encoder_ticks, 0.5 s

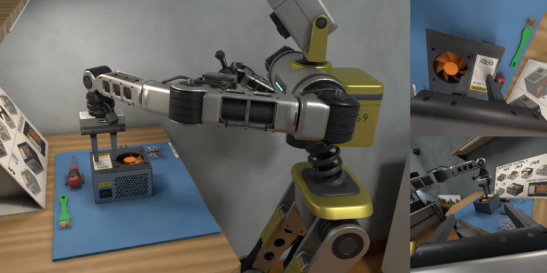R joints -38 30 55 134 -51 69 -58, 285 -284 208, 60 80 -7, 80 -60 -4, 110. L joints 93 -4 -95 41 -83 89 148, 562 -8 112, -1 0 -100, 97 23 -1, 35. Torso joints 414. Base. Camera 371 1026 612, -7 -92 -40, -100 6 2
1611,2392,2674,3570,1467,2828,1394,110,3111,2002,964,2516,1101,3062,3735,35,414,0,0,2048

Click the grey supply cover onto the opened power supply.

1611,2392,2674,3570,1467,2828,1394,110,3113,2027,963,2588,1099,3056,3782,0,414,0,0,2048
